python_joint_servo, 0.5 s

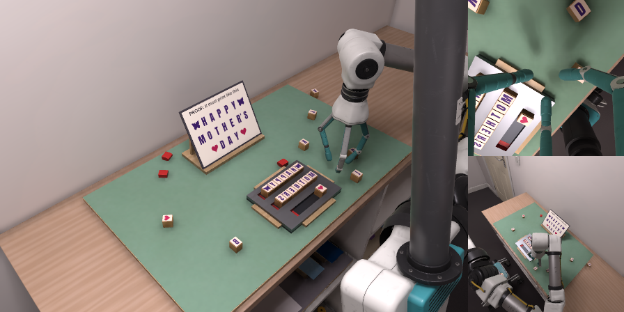R joints 140 77 -99 125 -70 105 47, 397 -289 68, 0 0 -100, -100 -6 0, 39, tips 0 -26 200, 23 14 200, -22 13 199. Torso joints 153. Base. Camera 17 447 780, 54 -52 -66, -69 -72 0
arm.servo_j([2.443, 1.342, -1.731, 2.182, -1.219, 1.831, 0.813])
arm.gripper.move(0.039)
arm.move_thumb(0.000, -0.026, 0.200)
arm.move_index(0.023, 0.014, 0.200)
arm.move_middle(-0.022, 0.013, 0.199)
torso.move(0.153)
base.move(0.000, 0.000, 0.000)

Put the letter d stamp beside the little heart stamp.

arm.servo_j([2.450, 1.450, -1.730, 2.097, -1.279, 1.907, 1.635])
arm.gripper.move(0.040)
arm.move_middle(-0.023, 0.013, 0.199)
